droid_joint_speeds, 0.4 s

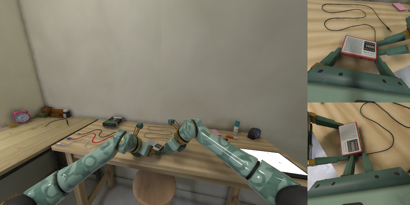R joints 102 12 -63 62 -127 79 -37, 773 1 17, 33 52 -79, 84 -54 -1, 23. L joints 87 26 -53 90 -153 73 -1, 771 79 17, 65 -41 -64, -53 -85 1, 100. Torso joints 62. Camera 306 10 386, 96 11 -24, 11 -99 0

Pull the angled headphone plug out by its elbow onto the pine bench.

[0.00, 0.01, 0.00, 0.01, 0.00, 0.00, 0.01, 1.00, 0.00, 0.00, 0.00, 0.00, 0.00, 0.00, 0.00, 0.18, 0.000]
